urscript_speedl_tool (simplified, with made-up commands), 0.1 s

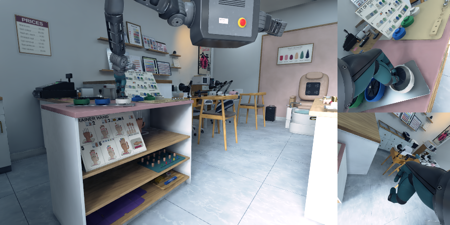R 476 -344 1614, 0 100 1, -24 -1 97, 11, tips 17 29 107, 17 65 108, 7 44 74, -10 40 66. L -287 44 1086, -2 100 0, 23 1 -97, 4, tips 16 -32 124, 16 -58 126, 6 -45 63, -10 -43 55. Base. Camera 916, 0 15 99, 100 0 0

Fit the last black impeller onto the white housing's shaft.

right: speedl(in_tool([0.000, 0.000, 0.000, 0.00, 0.00, 0.00]), a=5)
right: rq_move(226)
right: set_thumb([0.000, 0.000, 0.000])
right: set_index([0.000, 0.000, 0.000])
right: set_middle([0.000, 0.000, 0.000])
right: set_ring([0.000, 0.000, 0.000])
left: speedl(in_tool([0.002, 0.004, 0.023, 0.00, 0.00, 0.00]), a=5)
left: rq_move(255)
left: set_thumb([0.000, 0.000, 0.000])
left: set_index([0.000, 0.000, 0.000])
left: set_middle([0.000, 0.000, 0.000])
left: set_ring([0.000, 0.000, 0.000])
set_base([0.000, 0.000, 0.00])
